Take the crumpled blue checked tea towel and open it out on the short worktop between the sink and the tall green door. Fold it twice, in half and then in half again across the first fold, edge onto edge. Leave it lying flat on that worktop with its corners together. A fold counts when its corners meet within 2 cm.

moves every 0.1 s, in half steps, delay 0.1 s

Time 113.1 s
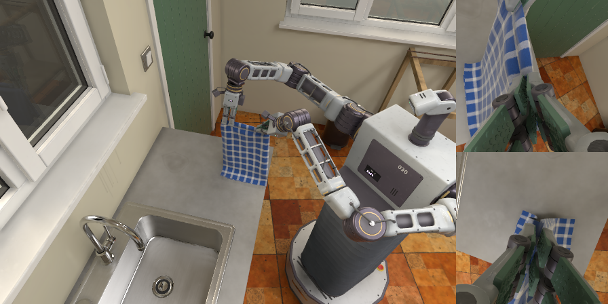C549 R504723493484597481525522594005e586713556 L540723476463573557521447582003e609716362

R516434545495502507500 L513436529520502496500e501466510
R515448533494502505500 L510454521514502497500e501474510
R510468517 L507474511508502499500
hold
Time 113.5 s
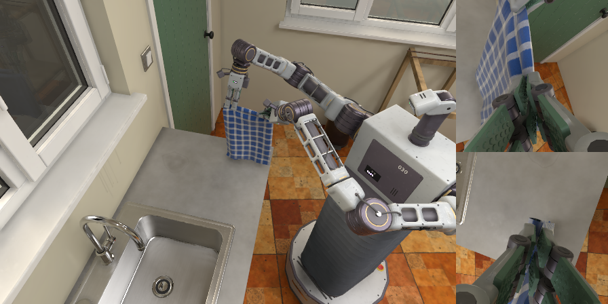C549 R507710502479595478526527593005e589713558 L542710483466566567520436574003e609707363

hold
hold
hold
hold
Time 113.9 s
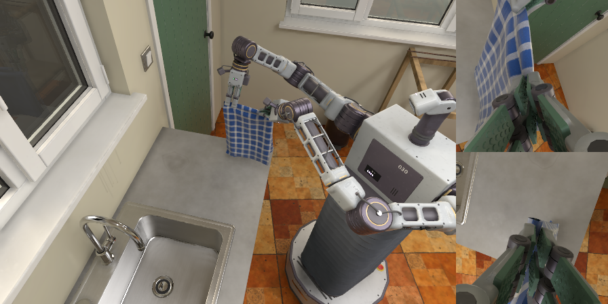C549 R507709503479595477526528593005e589713558 L542709483466565568520435573003e609706363

L506496499
L508496497
hold
hold
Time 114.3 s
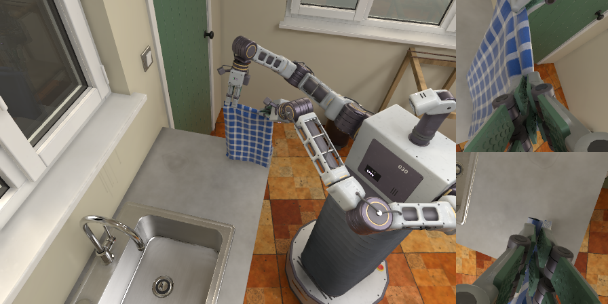C549 R507709503479595477526528593005e589713558 L542709483466565568520435573003e609706363

hold
hold
hold
hold
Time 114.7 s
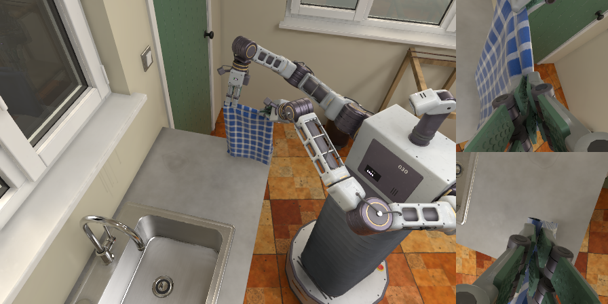C549 R507709503479595477526528593005e589713558 L542709483466565568520435573003e609706363

hold
hold
hold
hold
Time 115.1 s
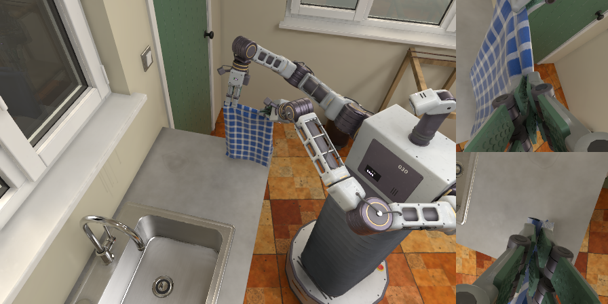C549 R507709503479595477526528593005e589713558 L542709483466565568520435573003e609706363

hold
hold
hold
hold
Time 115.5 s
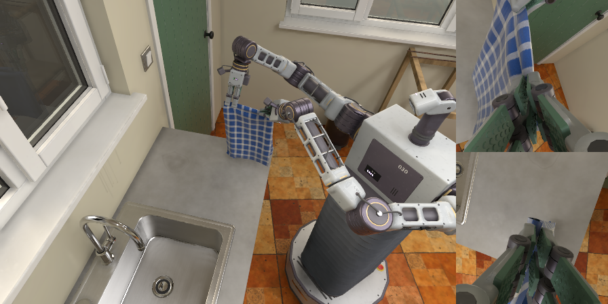C549 R507709503479595477526528593005e589713558 L542709483466565568520435573003e609706363

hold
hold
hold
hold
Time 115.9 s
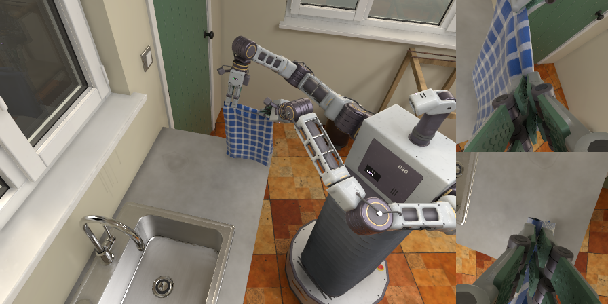C549 R507709503479595477526528593005e589713558 L542709483466565568520435573003e609706363

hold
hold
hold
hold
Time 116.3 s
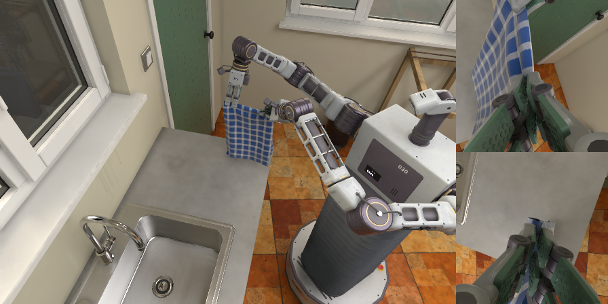C549 R507709503479595477526528593005e589713558 L542709483466565568520435573003e609706363

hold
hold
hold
R498496476502494500500 L501496488500492500500
R491494451504486500500 L500494474502484500500
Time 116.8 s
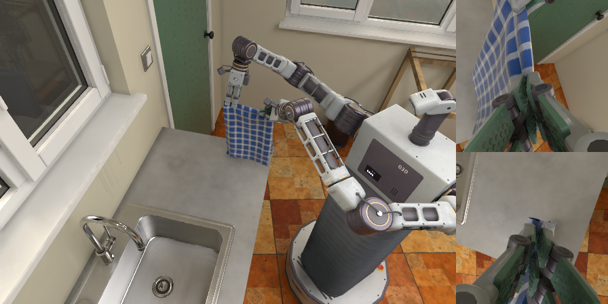C549 R507709503479595477525528593005e589713558 L542709483465565567520435573003e609706363

R487494427504478502500 L496492462502478500500
R486492415504476502500 L494494454502476500500
R486492413504474502500 L494494456500474500500
R484492413504474500500 L494494456500472500500
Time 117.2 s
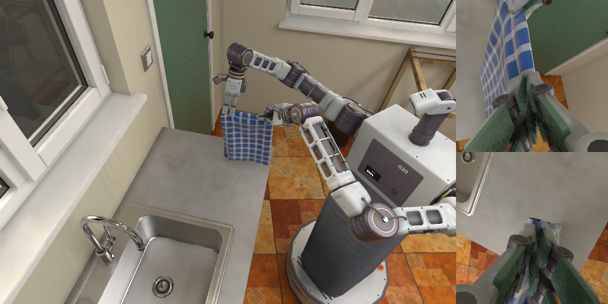C549 R503708487483596478510524597005e581709553 L540708475454564561507434575003e610705356

R484494415504474500500 L494492458502472500500
R486492415506472501500 L494494456502474500500e508482477
R488492413506472501500e453476446 L494494454500474500500
R488494411504472502500e454470442 L494494454500472500500
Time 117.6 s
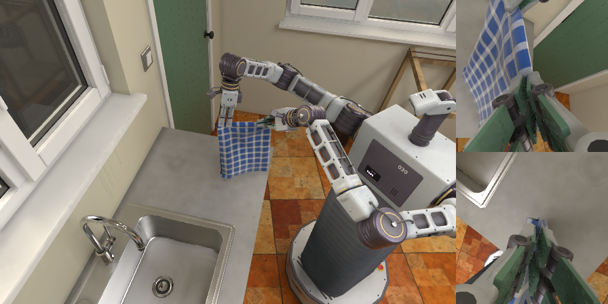C549 R499707468488597479490520598005e569704542 L538708466443564551492433574003e612701350

R492492412504472504500 L494492454500472500500
R496494414506472503500 L496494456500472498500
R500494414507472505500 L496494456500470498500
R504494411507470505500 L498496456500470500500
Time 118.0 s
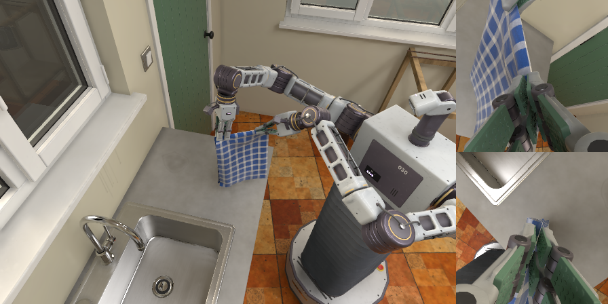C549 R497707449491598482470515594005e560698530 L536707456433564538476433571003e614697346

R508494415507470505500 L498496456500470500500
R510494415507470505500 L498496456500470500500
R512494416507470505500e476480434 L498496456500470498500
R512494416507470507500e480480434 L496494456500470498500
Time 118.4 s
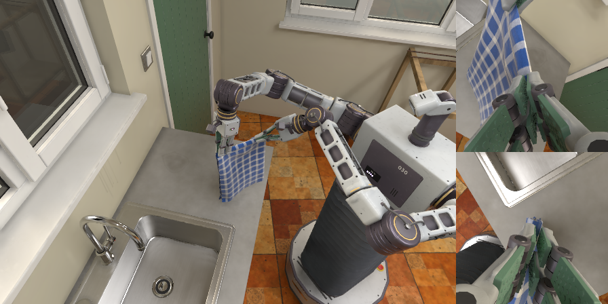C549 R498706430492599485449509585005e553695516 L534706446426563522461433563003e615694344

R512494416507470507500e482482431 L496494456500470500500
R511494419507472505500e483484427 L498496458500472500500
R510494433505476506500 L499496466500476500500
R507496449503482506500 L502498476500482498500
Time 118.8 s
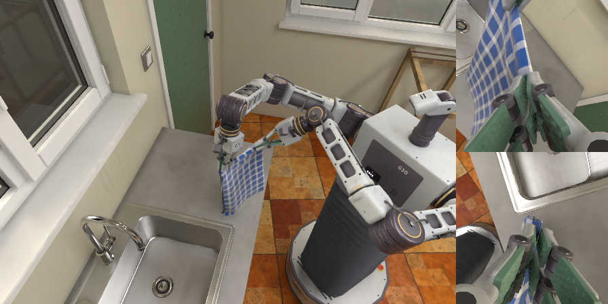C549 R500706413492599490431502573005e550690501 L532706436423563506449433553003e616691343

R506496473500490504500 L505496491
hold
hold
hold
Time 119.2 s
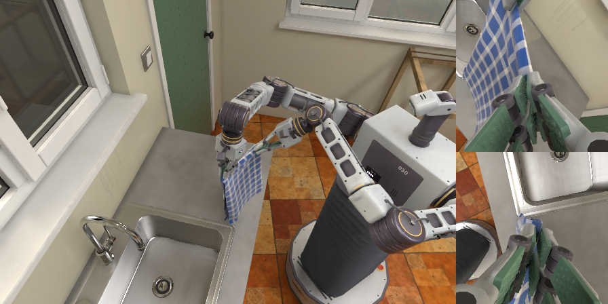C549 R501706408490599490427500568005e549689496 L532706433423564500445433550003e616690344

hold
hold
R502496498
hold
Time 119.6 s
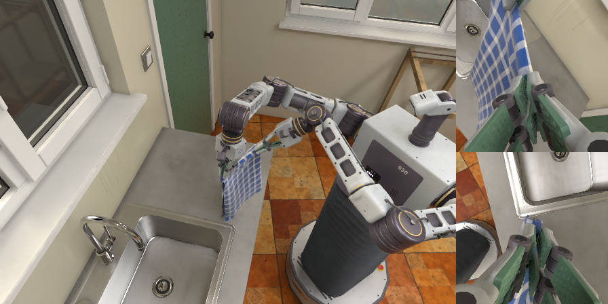C549 R501706408490599490427500568005e549689496 L532706433423564500445433550003e616690344

hold
L509498505
hold
hold
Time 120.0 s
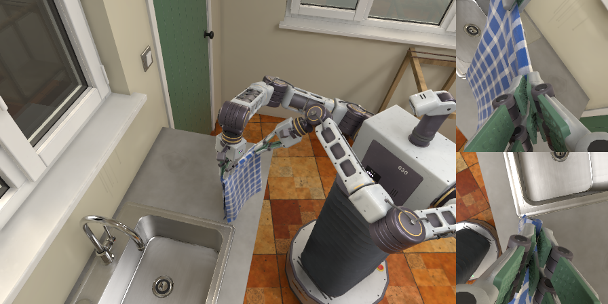C549 R501706408490599490427500568005e549689496 L532706433423564500445433550003e616690344

hold
hold
hold
hold
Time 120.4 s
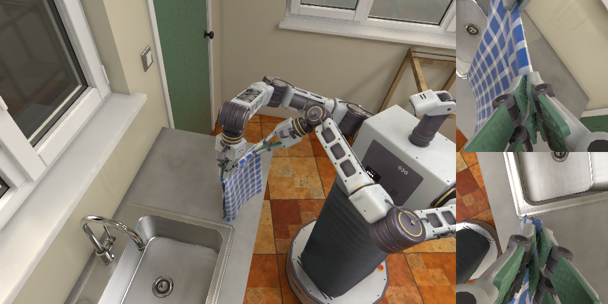C549 R501706408490599490427500568005e549689496 L532706433423564500445433550003e616690344

hold
hold
hold
hold
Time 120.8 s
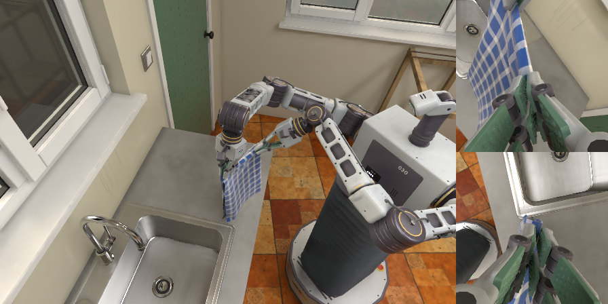C549 R501706408490599490427500568005e549689496 L532706433423564500445433550003e616690344

hold
hold
hold
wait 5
R500496522498508500500 L510498517502508500500e498500504
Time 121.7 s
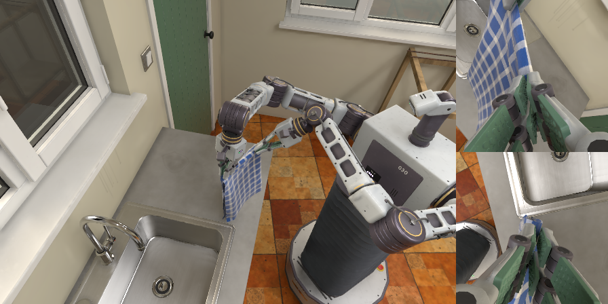C549 R501706408490599490427500568005e549689496 L532706433423564500445433550003e616690344

R498496546496516498500 L513498531502516500500
R498496566494522497500 L516498543500524498500
R497498579494526497500 L517498549500530498500
R498498583494528497500 L517498549500530500500
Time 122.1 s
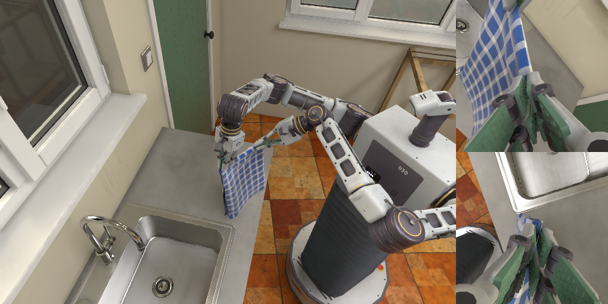C549 R500706418491599488435503576005e550691503 L533706439424564510451433556003e616690344

R498498583493528495500e520514562 L514498545502530500500
R500498582493528495500e522512560 L514498543502528500500
R500496582494528497500e521516556 L514498541502528500500
R502496582494528497500e525518558 L514498541500528500500
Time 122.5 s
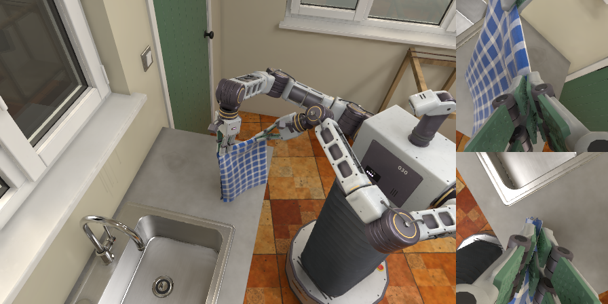C549 R499706436491598485452509587005e554694517 L535706449428564526464433565003e615694345

R502498584494530497500 L514498541500528500500
R504498584494528497500 L514498543502528500500
R508500582494528497500 L514498543502528500500
R511500579494528497500 L516498541502526502500
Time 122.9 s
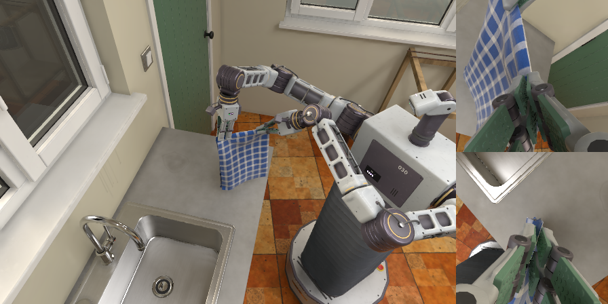C549 R499706454490598482471514595005e560698530 L537707459435564541478433571003e613697347

R513500579494526499500 L516500539504526502500e493518513
R517500579496526498500 L514502539504526500500e493520515
R519500579496526498500 L514502539502526500500e492520521
R519502579494524499500 L516502539502524500500e492520523
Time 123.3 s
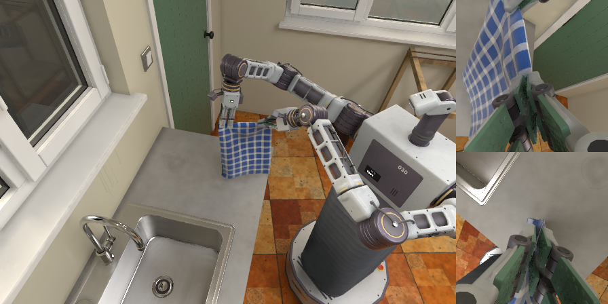C549 R501707471487597480490519598005e569703542 L539708468444563553492432573003e612700350

R517502579494524501500 L514500539504524502500
R519502577494526501500 L514500539504526502500
R519500577494526499500 L514500539504526500500
R519500577494524499500 L516502539504524500500
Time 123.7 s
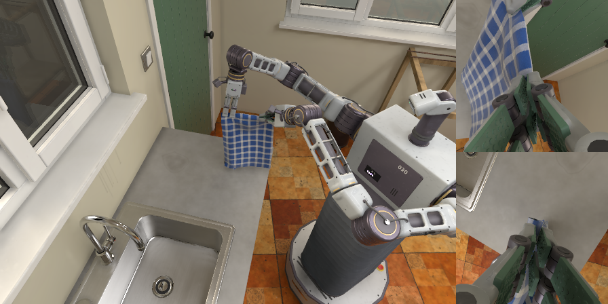C549 R505709488483596478508524597005e579709552 L541709477455562564506430571003e610705354

R517500575496524498500 L513502537502524502500
R516500563496520500500 L513500531502520502500
R512500545498516500500 L512498523502514500500
R506498524 L509498509502508500500
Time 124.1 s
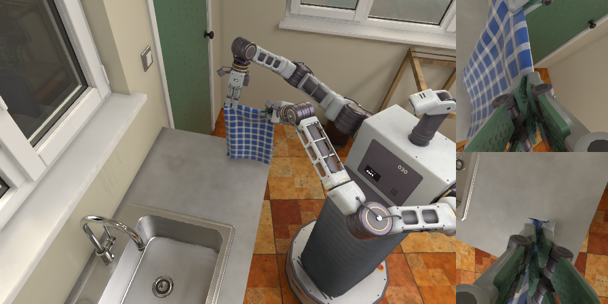C549 R508710503480595477524528593005e589713558 L543709485465561572518429568003e609709360

R503496506500504500500
hold
L506496497
hold
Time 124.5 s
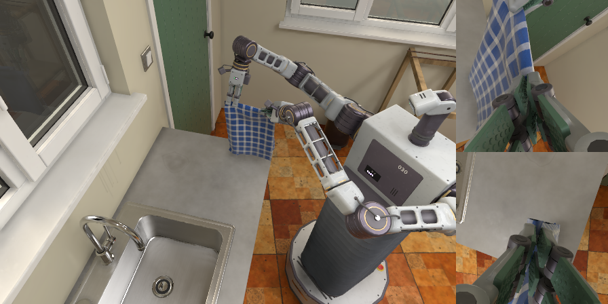C549 R508710505480595477527528592005e591714559 L543710485467560573519429567003e609710362

hold
hold
hold
hold
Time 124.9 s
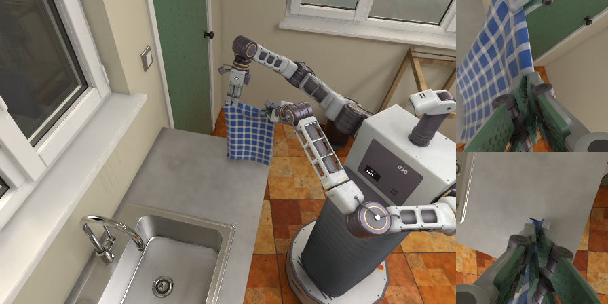C549 R508710505480595477527528592005e591714559 L543710486467560573519429567003e609710362

hold
hold
hold
hold
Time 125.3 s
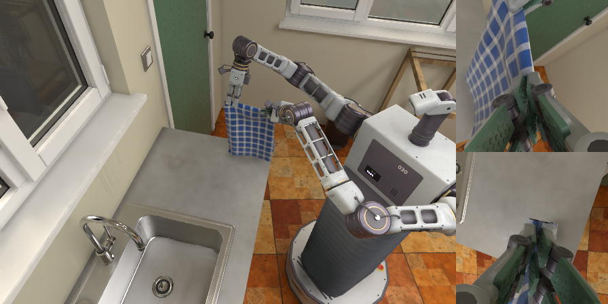C549 R508710505480595477527528592005e591714559 L543710485467560573519429567003e609710362

hold
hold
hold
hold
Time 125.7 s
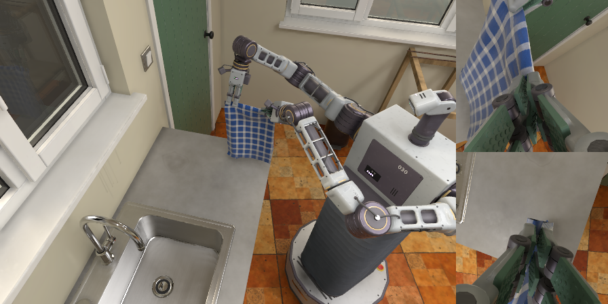C549 R508710505480595477527528592005e591714559 L543710486467560573519429567003e609710362

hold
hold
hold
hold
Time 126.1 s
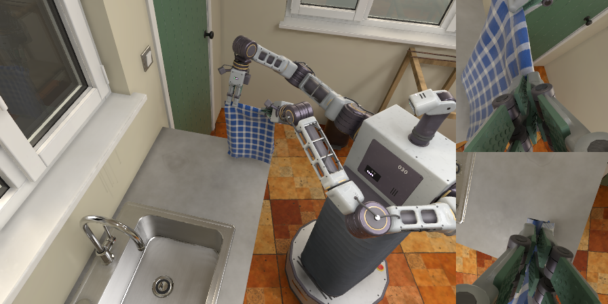C549 R508710505480595477527528592005e591714559 L543710486467560573519429567003e609710362

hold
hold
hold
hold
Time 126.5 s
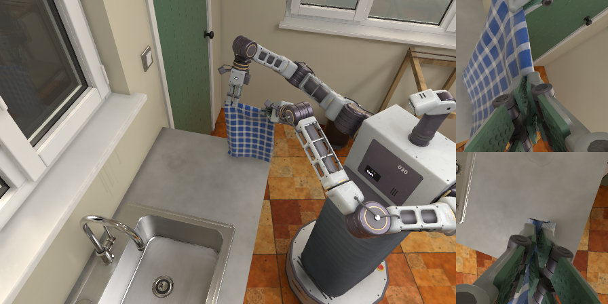C549 R508710505480595477527528592005e591714559 L543710486467560573519429567003e609710362

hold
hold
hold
R489498491502500502500 L493500491
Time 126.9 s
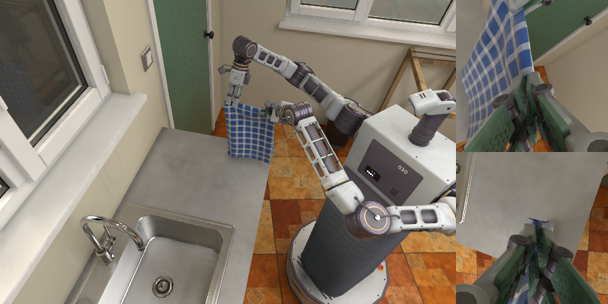C549 R508710505480595477527528592005e591714559 L543710486467560573519429567003e609710362

R474500482 L478502480498502500500
R463508467506500499500 L467510467496502500500
R460518456508500499500 L462520457494502501500
R465532445510502497500 L467534447490502503500e501504486
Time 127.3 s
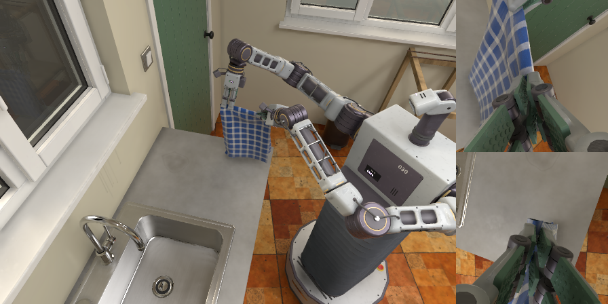C549 R502711501480596480527525593005e586712557 L537712481468561572520430569003e609711362

R472546438510502495500 L476544438488500503500
R478554434510500495500 L482550435486500503500
R480558434512500495500 L484558435488500503500
R480560434511500493500 L484562437488500503500
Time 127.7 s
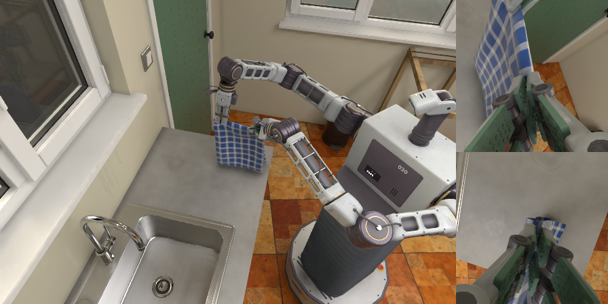C549 R495723487485598487528517595005e578709551 L531722469467566567523436574003e610714355

R480564432511500493500e452490454 L482564435488500503500
R480564432511500493500e451486450 L482562435488500501500
R480562434511500493500e451490446 L484562437488500503500
R482562433511500493500 L484562439490500503500
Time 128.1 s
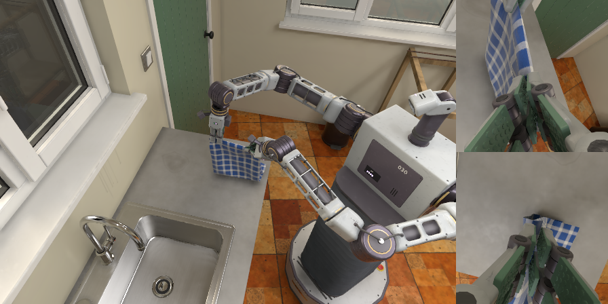C549 R490737473491600496529506596005e569707542 L527736455465571562524443579003e612720348

R482564433513500493500 L484564437490500503500e510522475
R480562434514500495500 L484562437488500503500e510518477
R482562433512500495500 L484560439488500503500e508516481
R482564433512500495500 L484562439488500503500e508520483
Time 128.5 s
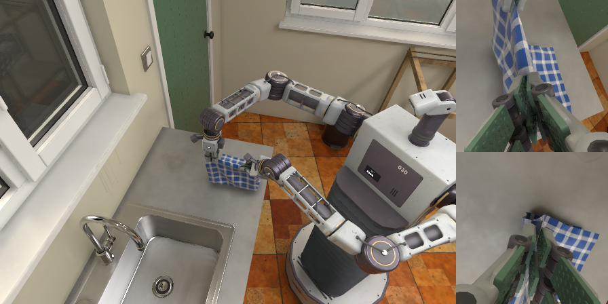C549 R485752458497600506529495596005e558706529 L522751442463574556525450583003e614724341

R482562433512500495500 L484562439488500503500e509520485
R482562433512500495500 L484562439486500503500e509518487
R482564433510500495500 L486562439486500503500e509516487
R482564433510500495500 L486562439486500505500e509518487
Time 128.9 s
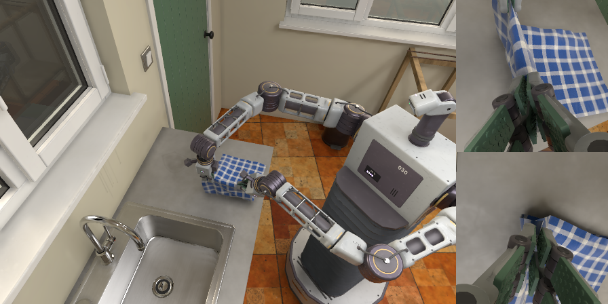C549 R481766443503599515528485595005e549708512 L518765429462578549526458587003e617729336

R484560435512500497500 L486560441488500505500e505518491
R487550445510500499500 L489548451490500503500
R490536459508500499500 L492536463492500503500
R493528467506500499500 L493530469494500503500
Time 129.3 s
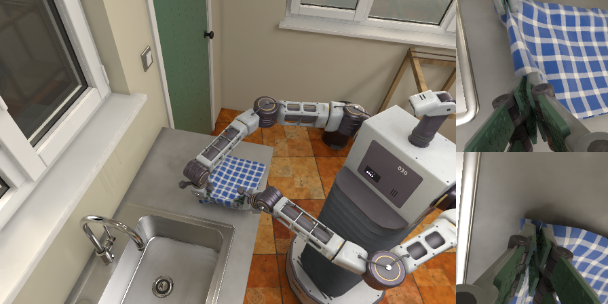C549 R477779430506597522528477593005e545713492 L515778417460581543527466590003e619732333

R495528468506500499500 L495528470494500501500
R495522470504500500500 L497522472
R496516478504500500500 L498514478496500500500
R499504488 L501506488
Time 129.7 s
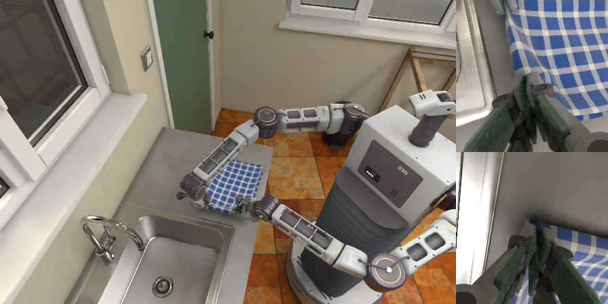C549 R475786424508596526528473592005e544717479 L513784411459582541528469591003e620734331

hold
L504496502
R504496502
hold
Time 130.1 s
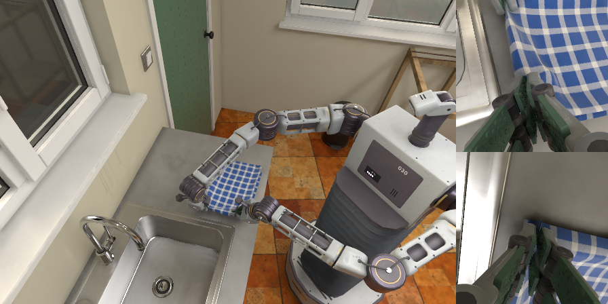C549 R474786423507596526528473592005e544717477 L513785411459582540528470591003e620735331

R504498500500500500540
R504496500500500500540
R504496500500500500540
R504496500500500500540
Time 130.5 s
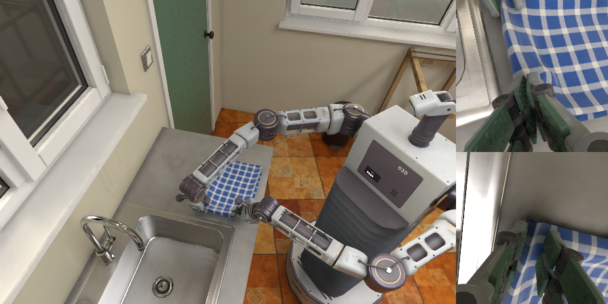C549 R474786423508596526528473592031e544717477 L513785411459582540528469591003e620735331

R504496500500500500525
hold
R504492500
R504478496
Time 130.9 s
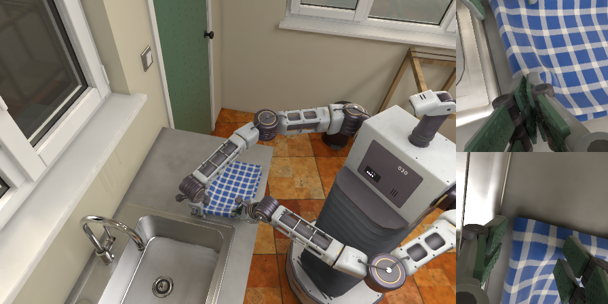C549 R474786423508596526528473592066e544717477 L513785411459582540528470591003e620735331

R501460492
R501444490500498502500
R502436496498494504500
R505446516497488508500
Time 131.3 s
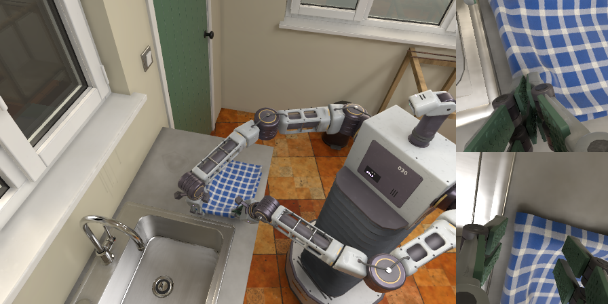C549 R474778421507596526527473593066e544715476 L513785411459582540528469591003e620735331

R509460533493484513500
R512474545491480513500
R515480551491478515500e510488587
R517486557490476517500e519488599
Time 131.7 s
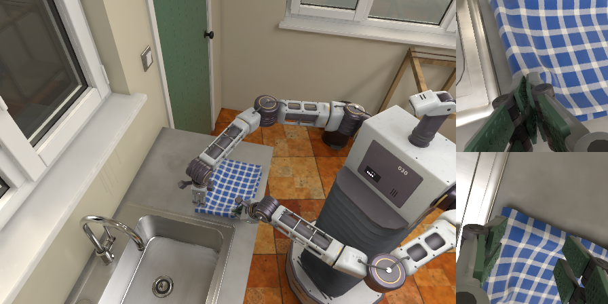C549 R475770429494598521516480597066e544711491 L513785411459582540528470591003e620735331

R520488560488472517500e528496606
R520490564490470517500
R518490567488470519500
R518492567488472519500
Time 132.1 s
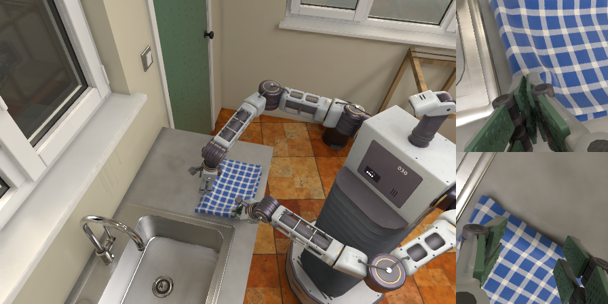C549 R478769442477597510497489599066e551709515 L513784411459582540528469591003e620735331

R518490567488472519500
R518490565488470517500
R518492567488470517500
R518492567488472519500
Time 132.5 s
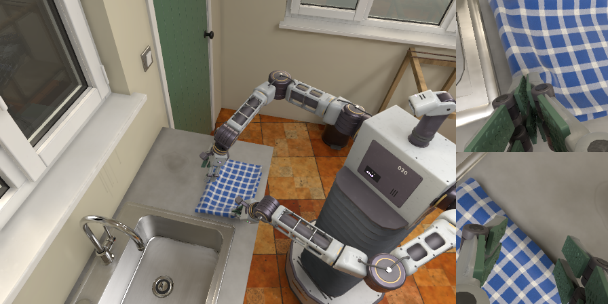C549 R482767457463593494476497597066e564712537 L513785411459582540528470591003e620735331

R520492564488472521500
R520494562488470519500
R520500560486470517500
R517504557484472518500
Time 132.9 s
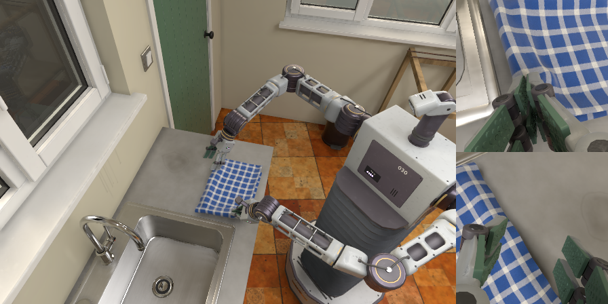C549 R485767471453585477455500590066e583715554 L513785411459582540528469591003e620735331

R519510554484472518500
R519512552484472518500
R519514548483474516500
R516514545483476516500e550518515
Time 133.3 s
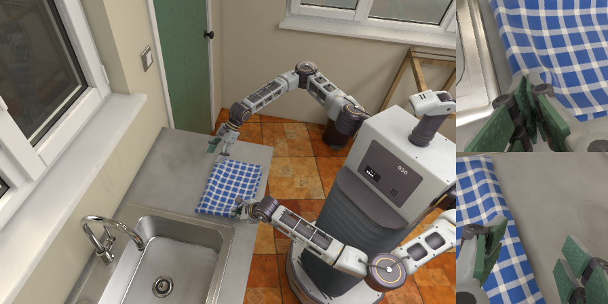C549 R489770483450575456438503578066e600717563 L513785411459582540528469591003e620735331

R516514539485476515500e541534510
R515516537485476515500e539550506
R517518537485476513500e528550501
R518518539485476513500
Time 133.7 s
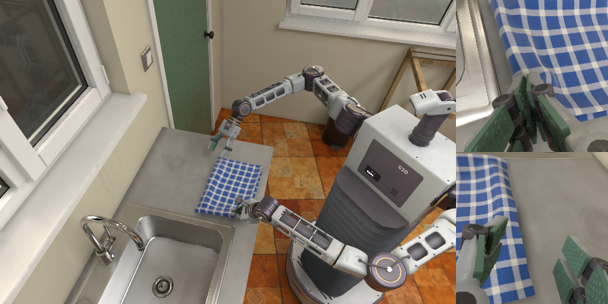C549 R492774492451563440424504565066e612724566 L513785411459582540528469591003e620735331

R518516539485476513500
R520518540483474516500
R520520542481472516500
R518518541483476516500e503554486
